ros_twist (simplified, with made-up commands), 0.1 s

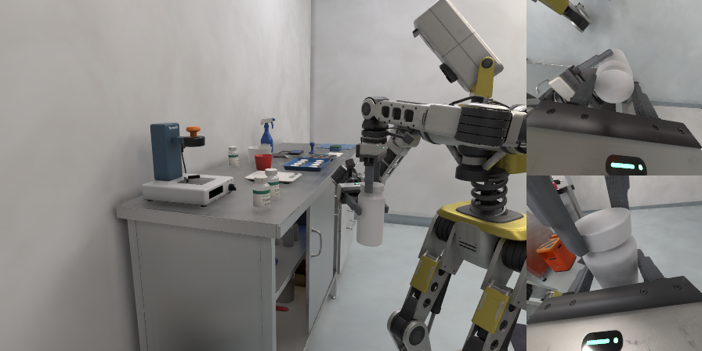R 366 -49 947, 20 95 -24, 98 -21 1, 70. L 365 -53 1014, 1 0 -100, 80 60 0, 61. Camera 1023 721 1257, -39 -90 -21, -92 40 -2

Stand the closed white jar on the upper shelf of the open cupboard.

right_twist: {linear: {x: 0.000, y: 0.000, z: 0.000}, angular: {x: 0.00, y: 0.00, z: 0.00}}
right_gripper: {position: 0.056}
left_twist: {linear: {x: 0.000, y: 0.000, z: 0.000}, angular: {x: 0.00, y: 0.00, z: 0.00}}
left_gripper: {position: 0.083}
